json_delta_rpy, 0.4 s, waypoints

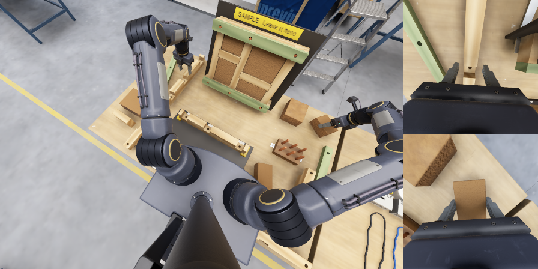R 635 -437 62, 17 18 -97, 70 -71 0, 69. L 579 431 97, 0 0 -100, -7 -100 0, 57. Base. Head 28 69. Camera 24 25 754, 32 17 -93, 46 -89 0

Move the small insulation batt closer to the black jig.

{"right": {"position": {"x": -6.2, "y": 10.9, "z": 80.7}, "rotation": {"roll": 0.0, "pitch": 0.0, "yaw": -1.6}, "grip": 0.54}, "left": {"position": {"x": 0.0, "y": -0.1, "z": 0.1}}, "base": {"forward": 0.2, "left": 0.1, "turn_left": 0.0}}
